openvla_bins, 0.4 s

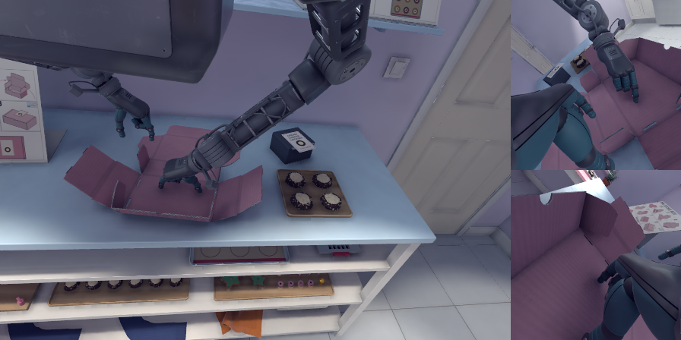R -229 53 844, -15 53 83, -99 -12 -10, 71, tips 15 -13 121, 16 101 125, 6 44 74, -10 40 66. L -353 -104 838, -13 75 65, -99 -12 -6, 48, tips 15 -4 125, 15 -89 126, 6 -44 74, -10 -40 66. Base. Camera 624, 13 -76 -64

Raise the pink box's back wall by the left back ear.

128 128 128 128 128 128 147 127 128 128 128 128 128 128 128 128 128 128 128 129 141 143 128 128 128 100 128 124 128 128 132 128 128 128 128 128 128 128 128 128 128
